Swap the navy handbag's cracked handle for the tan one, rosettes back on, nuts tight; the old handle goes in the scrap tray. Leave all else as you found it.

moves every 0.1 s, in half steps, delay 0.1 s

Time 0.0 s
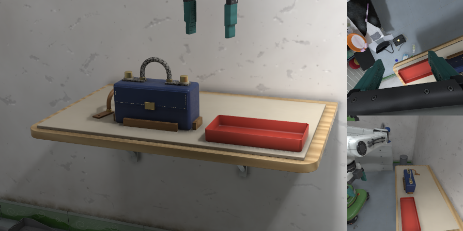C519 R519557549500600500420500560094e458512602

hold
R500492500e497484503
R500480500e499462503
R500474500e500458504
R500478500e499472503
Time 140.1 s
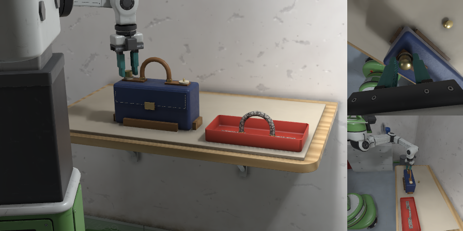C519 R461609668500600500583500556033e381540648

R500500500500380500500e498506499
R501500498500378500500
R501498498500378500500
R501498498500380500500e501510498
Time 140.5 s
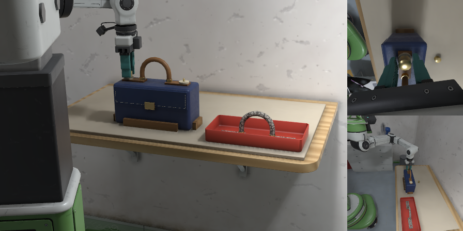C519 R461609668500600500519500598033e381543648

R500500500499380502500
R500500500500378500500
R500500500500378500500e497516497
R500500500500380500500
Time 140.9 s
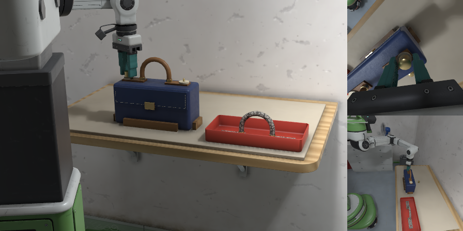C519 R461609668500600500427500569033e381546647

R502500501500380500500
R501500498498378499500e500522496
R498498499500378500500
R500498500500378500500e502518496
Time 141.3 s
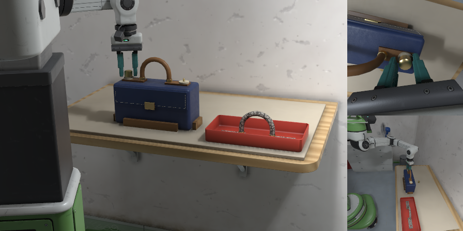C519 R461609668500600500401500487033e381550646

R500500500500380500500
R500500500500380500500e502520496
R500500500500378500500
R501498498500378500500e502524494
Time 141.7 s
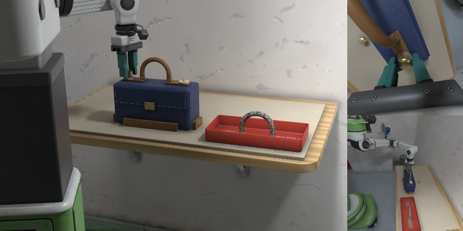C519 R461609668500600500448500415033e381554645

R501500498500388500467
R500500500500428500500
hold
hold
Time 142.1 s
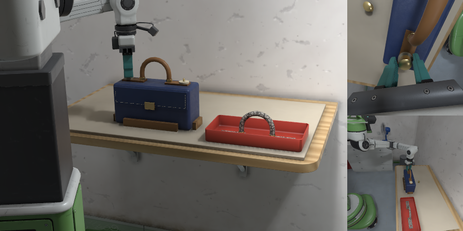C519 R461609668500600500511500401033e382560644

hold
hold
hold
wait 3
R500500500500550500500e500484504
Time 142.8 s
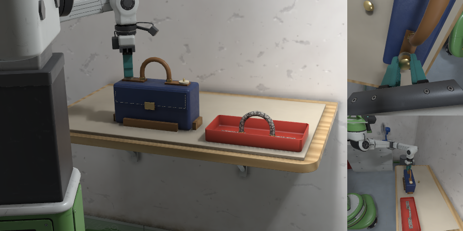C519 R461609668500600500511500401024e382560644

R500500500500598500500
R500500500500618500500e495470507
R500500500500622500500
R500500500500622500500e499474506
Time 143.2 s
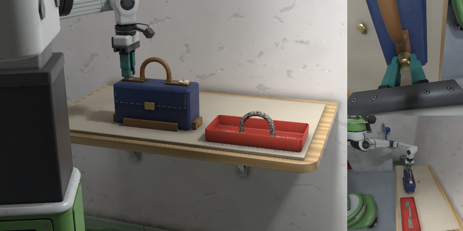C519 R461609668500600500455500411024e381556645

R500500500502622501500
R500500500500622500500e498474506
R500500500500622500500
R500500500500622500500
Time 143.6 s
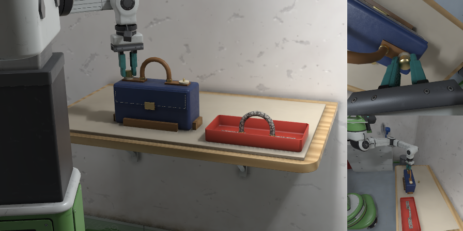C519 R461609668500600500402500479024e381550646

R500500500500622500500e498480504
R500500500501622498500
R500500500501622498500e499482502
R500500500500620500500
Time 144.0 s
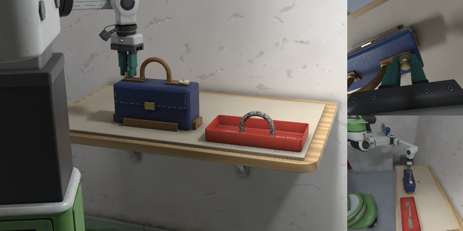C519 R461609668500600500423500564024e381546647

R500500500500620500500e501484503
R500500500500622500500
R500500500500622500500e501484503
R500500500500622500500
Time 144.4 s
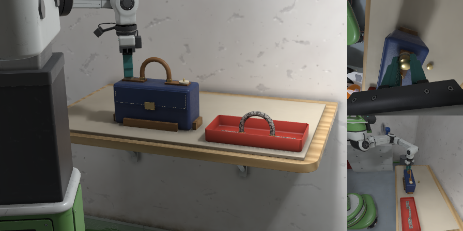C519 R461609668500600500501500600024e381543648

R500500500500622500500e501484503
R500500500500622500500
R500500500500622500500
R500500500500622500500e497488501
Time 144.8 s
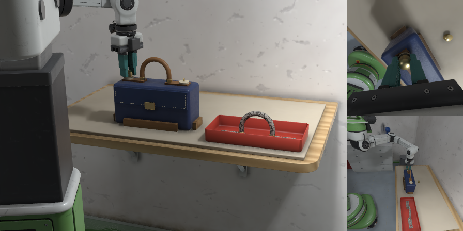C519 R461609668500600500579500562024e381540648

R500500500500622500500
R500500500500622500500e504490502
R500500500500622500500
R500500500500622500500e502490501
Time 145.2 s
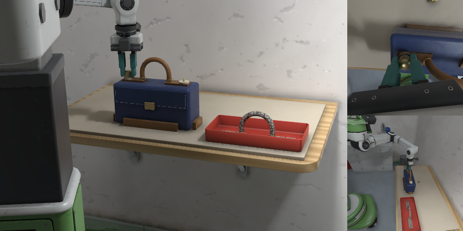C519 R461609668500600500599500488024e382538648

R500500500500612500510
R500500500500572500509
hold
hold
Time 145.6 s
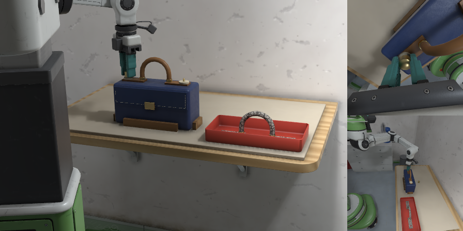C519 R461609668500600500558500419024e382537648

hold
R500500500500500500500
hold
hold
R500498500500450500500
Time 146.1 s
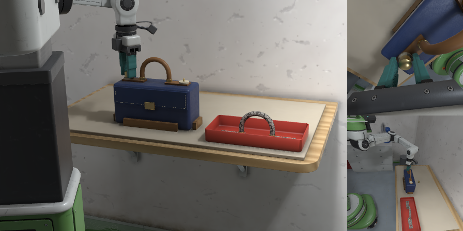C519 R461609668500600500554500416033e382537648

R500498500500400500500e494506498
R500500500500380500500
R500500500500380500500
R500500500500378500500e501514498
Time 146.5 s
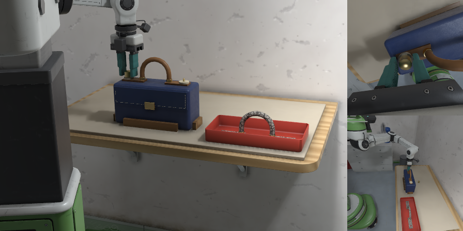C519 R461609668500600500591500459033e382539648

R501498498500378500500
R501498498500378500500e496506498
R500500500500378500500
R500500500500378500500
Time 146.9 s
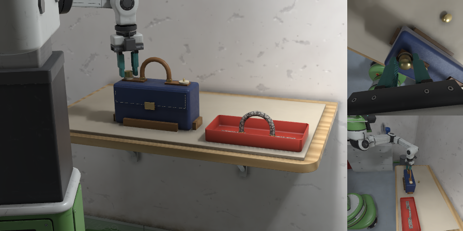C519 R461609668500600500589500545033e381541648

R500500500500378500500e499512497
R500500500499380502500
R501500498499380502500
R501500498500378500500e502522496
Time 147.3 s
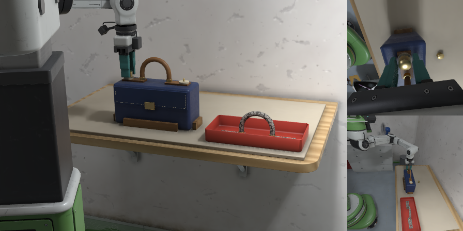C519 R461609668500600500520500598033e381544647

R500498500500378500500
R500498500500378500500e499514497
R500500500500378500500
R500498500500378500500
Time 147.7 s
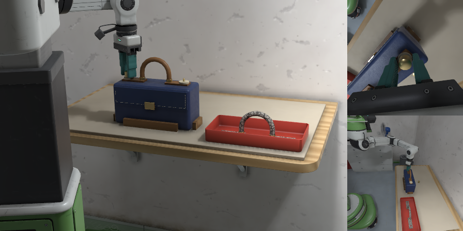C519 R461609668500600500436500577033e381549646

R500500500500378500500e502524494
R500500500500380500500
R501500498500380500500e502522494
R501500498500378500500
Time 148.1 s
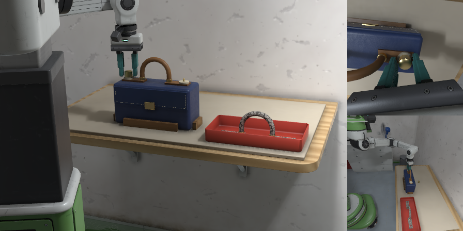C519 R461609668500600500400500498033e381554645

R500498500500378500500e502524494
R500500500500378500500
R498500499500378500500e503526493
R500500500500378500500
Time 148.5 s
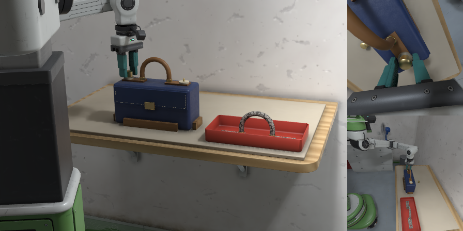C519 R461609668500600500439500421033e382559644

R500498500500388500467
R501500498500428500500
hold
R500498500
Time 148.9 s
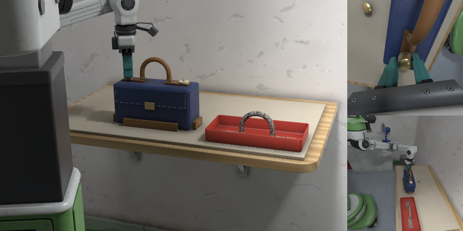C519 R461609668500600500509500400033e384566642

hold
R500498500500500500500
hold
hold
R500498500500550500500e495478507
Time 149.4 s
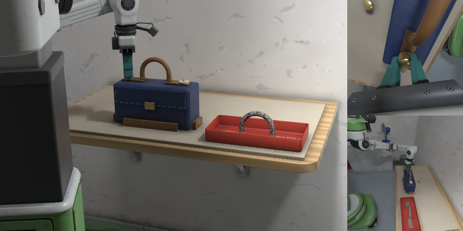C519 R461609668500600500511500401024e384566642

R500498500500600500500
R500500500500618500500e493466510
R500500500500620500500
R500500500500622500500e494468508
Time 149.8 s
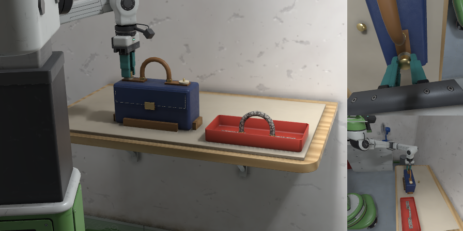C519 R461609668500600500456500410024e382561644

R500500500500622500500
R500500500500620500500
R500500500500620500500e499474506
R500500500500620500500
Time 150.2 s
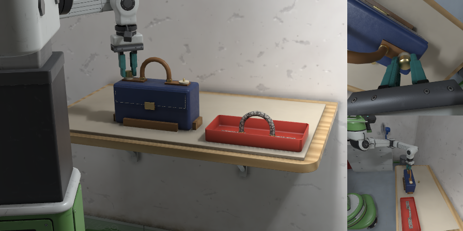C519 R461609668500600500405500468024e382555645

R500500500500622500500e498474506
R500500500500622500500
R500500500500620500500e500478504
R500500500500620500500
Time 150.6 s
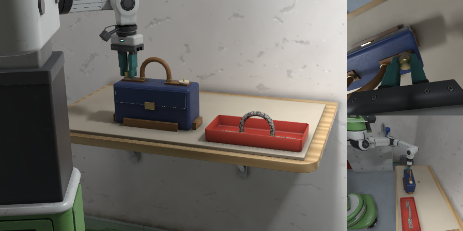C519 R461609668500600500422500562024e381550646

R500500500500622500500e498478504
R498500499500622500500
R498500499500622500500
R500500500500620500500e501484503
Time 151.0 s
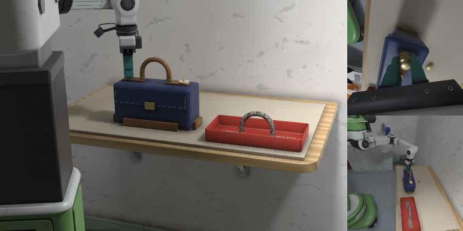C519 R461610668500600500499500600024e381545647

R500500500500620500500
R500500500500622500500e501484503
R500500500500622500500
R499500502500620500500e501486503
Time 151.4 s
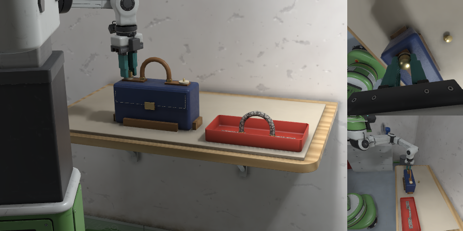C519 R461610668500600500577500563024e381542648

R499500502500620500500
R500500500500622500500e501484503
R500500500500622500500
R500500500500620500500
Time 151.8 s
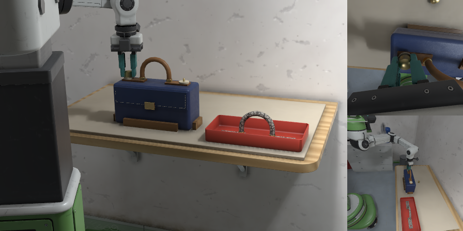C519 R461610668500600500598500480024e381539648

R500500500500612500510e504490502
R500500500500572500508
R500500500500528500500
hold
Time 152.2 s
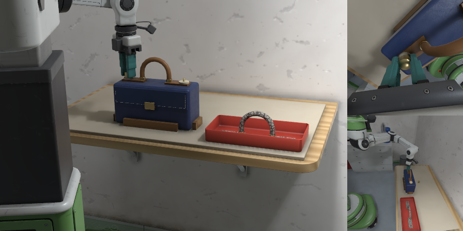C519 R461610668500600500558500419024e382537648

hold
hold
hold
hold
R500498500500450500500
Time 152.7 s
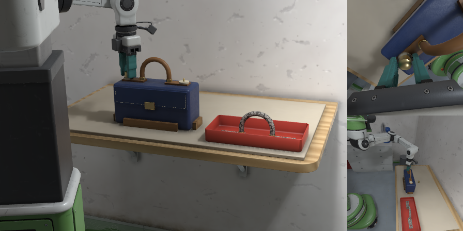C519 R461610668500600500556500417032e382537648

R500498500500400500500
R500500500500380500500e501512498
R500500500500380500500
R500500500500380500500e498506499
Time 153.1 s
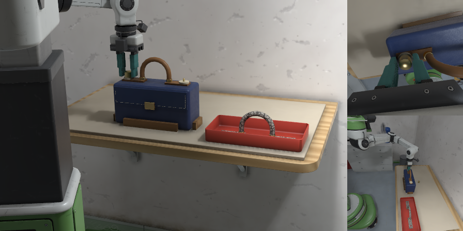C519 R461610668500600500592500462032e381539648

R500500500500380500500
R500498500500378500500
R501498498500378500500
R501500498500380500500e499512497
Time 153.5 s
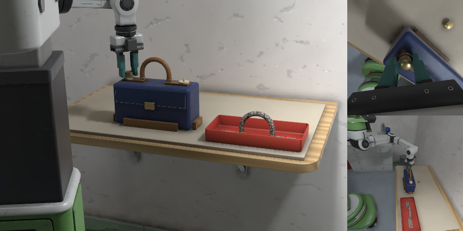C519 R461610668500600500582500557032e381542647

R500500500499380502500
R500500500499378502500
R500500500500378500500e502520496
R501498498500380500500
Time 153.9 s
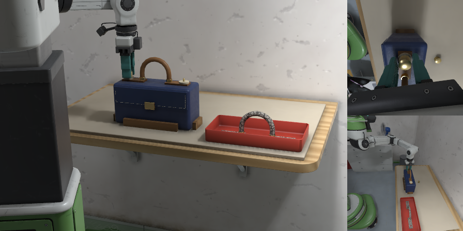C519 R461610668500600500507500600032e381546647

R500498500500380500500e500518496
R500500500500378500500
R500500500500378500500e500520496
R500500500500380500500
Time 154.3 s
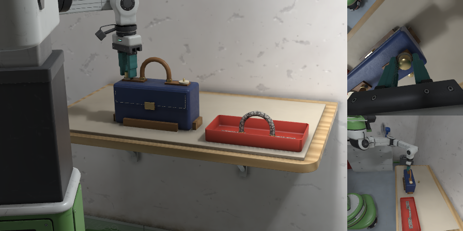C519 R461610668500600500427500568032e381550646

R500498500500380500500
R501500498500378500500e505528493
R500500500500378500500
R500500500500380500500e503526493
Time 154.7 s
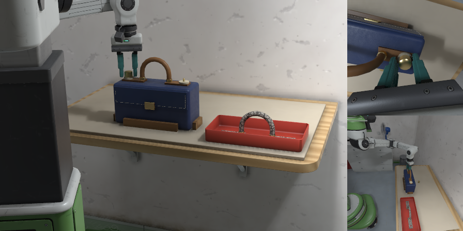C519 R461610668500600500400500497032e382556644

R500500500500380500500
R501500498500378500500e506528492
R500498500500378500500
R500498500500380500500
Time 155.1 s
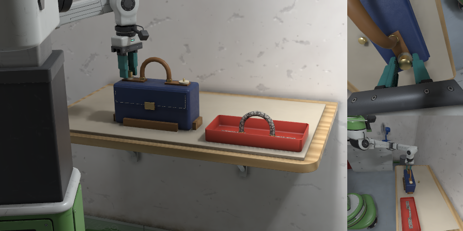C519 R461610668500600500449500414032e383562643

R501500498500388500467e508532491
R501500498500428500500
hold
R500500500500496500500
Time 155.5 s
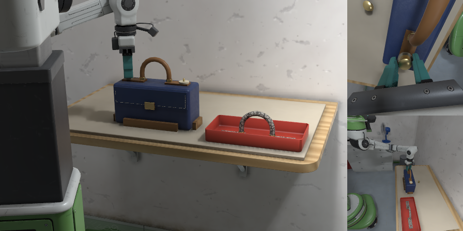C519 R461610668500600500511500401032e384568641

R500500500
hold
hold
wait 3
R500500500500550500500
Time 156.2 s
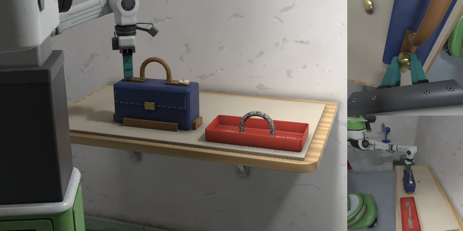C519 R461610668500600500512500401024e385568641

R502500501500600500500e486446518
R500500500500618500500e482432521
R500500500500618500500
R500500500500620500500e494466508
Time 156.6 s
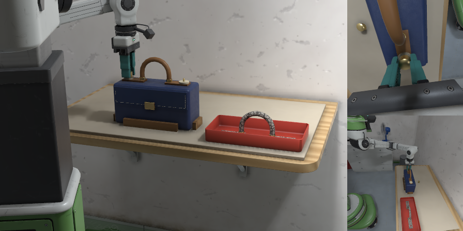C519 R461610668500600500456500410024e382560643

R500500500500622500500
R500500500500622500500e495470507
R500500500501620498500
R500500500501620498500e496474505
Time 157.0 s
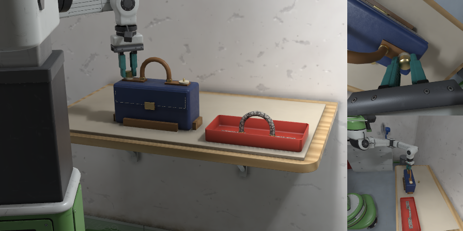C519 R461610668500600500403500478024e382553645

R500500500500620500500
R500500500500618500500
R500500500501616498500
R500500500501618498500
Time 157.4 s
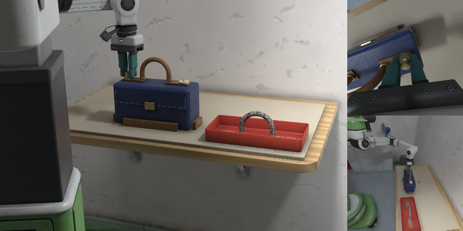C519 R461610668500600500421500561024e381549646

R500500500500620500500
R500500500500620500500
R500500500500620500500e498480504
R498500499500622500500
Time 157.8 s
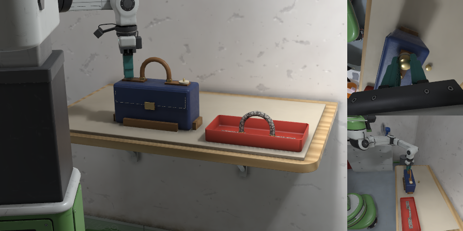C519 R461610668500600500496500600024e381547647

R498500499500622500500
R500500500500620500500e503484503
R500500500500620500500
R500500500500620500500e498478504
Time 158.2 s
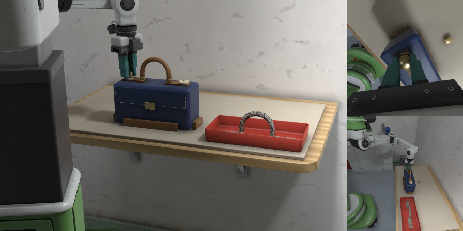C519 R461610668500600500575500566024e381543647

R500500500500620500500
R499500502501622498500
R500500500501622498500e502490501
R500500500500620500500
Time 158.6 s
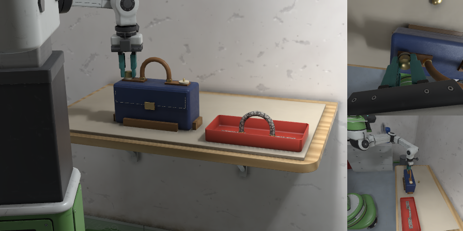C519 R461610668500600500599500484024e382540648

R500500500500614500510e499484502
R500500500500576500509
R500500500500532500500
hold
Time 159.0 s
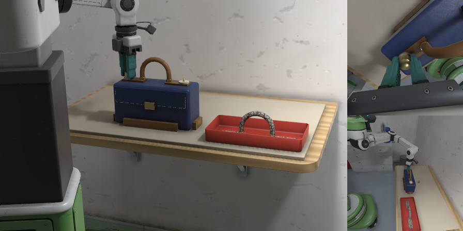C519 R461610668500600500560500420027e382537648

hold
hold
hold
hold
R500498500500454500500
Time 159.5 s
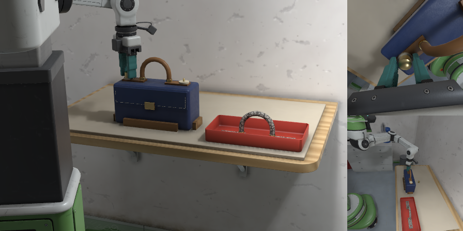C519 R461610668500600500558500418033e382537648

R500498500500406500500
R500500500500388500500e499512497
R500500500500388500500
R500500500500388500500e496506498
